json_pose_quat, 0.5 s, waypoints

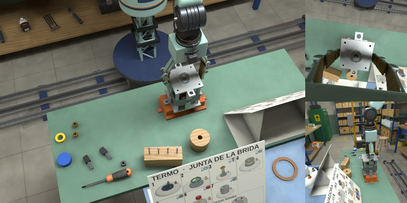R 805 -47 194, 0 0 -100, -1 100 0, 134. Base. Camera 1534 -377 1286, -52 14 -85, 30 95 -3
{"arm": {"position": [0.805, -0.047, 0.194], "rotation": [0.002, -0.003, 1.000, -0.002], "gripper": 0.134}, "base": [0.000, 0.000, 0.000]}

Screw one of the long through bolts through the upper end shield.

{"arm": {"position": [0.813, -0.052, 0.237], "rotation": [0.001, -0.001, 1.000, -0.003]}, "base": [0.000, 0.001, 0.000]}
